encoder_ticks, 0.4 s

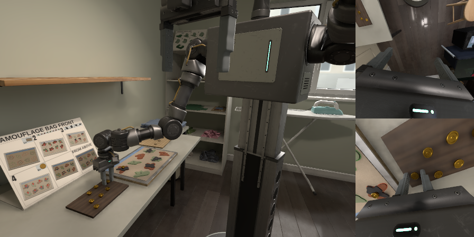R joints 16 6 23 71 35 -88 19, 453 -473 24, 0 0 -100, 98 21 0, 30. L joints 125 8 -112 84 -78 36 162, 551 99 540, 0 0 -100, 0 100 0, 110. Torso joints 879. Base. Camera 803 311 524, -70 -67 -23, -70 72 2
2235,2119,2315,2855,2448,1041,2263,30,3472,2141,769,2999,1164,2462,3896,110,879,0,0,2048

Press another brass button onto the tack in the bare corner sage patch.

2233,2117,2318,2860,2447,1046,2261,3,3472,2141,769,2999,1164,2462,3896,110,879,0,0,2048
